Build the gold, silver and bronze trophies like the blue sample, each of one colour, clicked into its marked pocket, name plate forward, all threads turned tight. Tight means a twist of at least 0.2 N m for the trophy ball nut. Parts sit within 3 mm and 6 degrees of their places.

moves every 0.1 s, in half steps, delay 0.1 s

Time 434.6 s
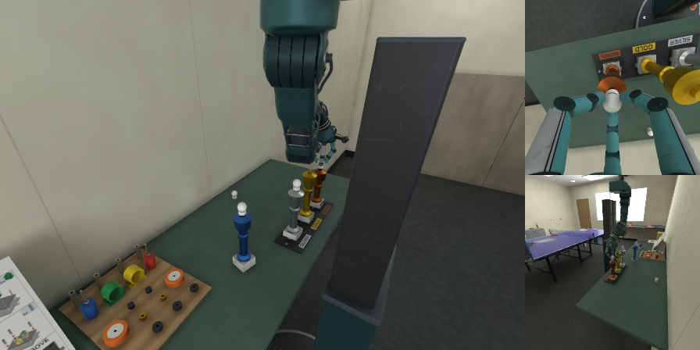C528 R566610491500600500402500480025t500479652i518510653m482510652e531570425

R500504500498614500500t500506498i495497498m506497499
R500500500498608500500
R500488500498570500500
R500478500498520500500
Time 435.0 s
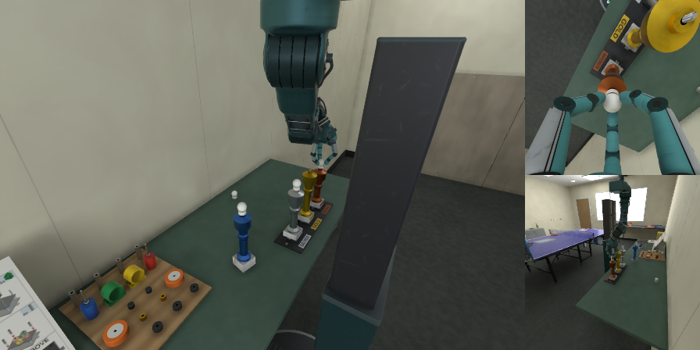C528 R566610492500600500416500554025t500479652i518510653m482510653e533558436

R500480500500460500500
R498490498500414500500t500499501i499500500m499501500
R499498496500392500500t500495503i502501501m496502501
R500500498500386500500
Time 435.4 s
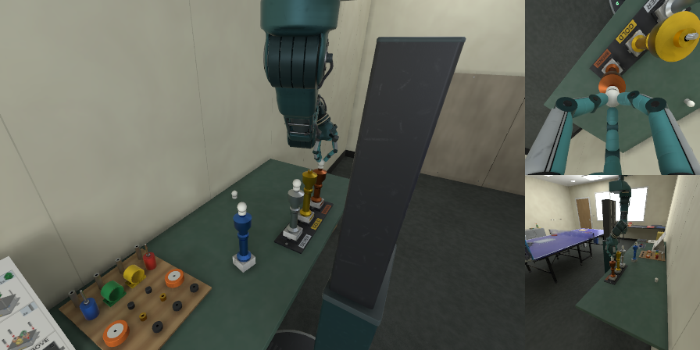C528 R566607492499600500402500521018t500482652i515509652m485508652e533561434

R502500498500386498500t500499501
R502500498500388498500t500501499
R500500498500388500500
R500502500502396500500
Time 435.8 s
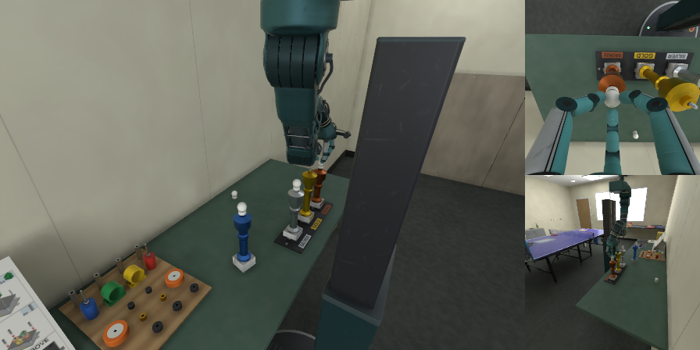C528 R566607492500600499418500443024t500480653i517510653m483510652e532571423

R500514498502432500500
R500526498500480500500
R500520500500540500500
R500510500500586500500i499500499m501499500
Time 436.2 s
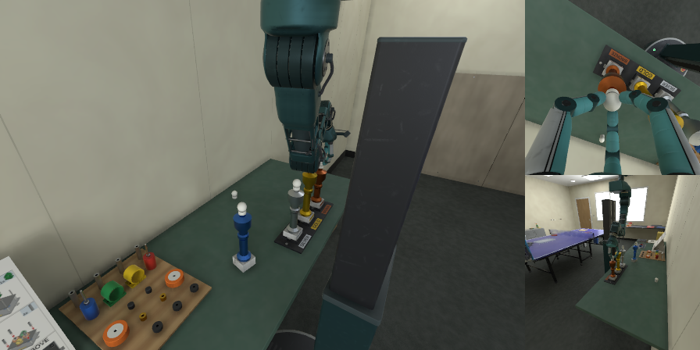C528 R566610491500600500443500418025t500479653i518510653m482511653e534574418

R498506500500610500500t500503499i498499499m503498500
R500504500498616500500t500504499i497498499m504498500
R500504500498616500500t500505499i496497499m505497499
R500504500498616500500t500506498i494497498m506496498
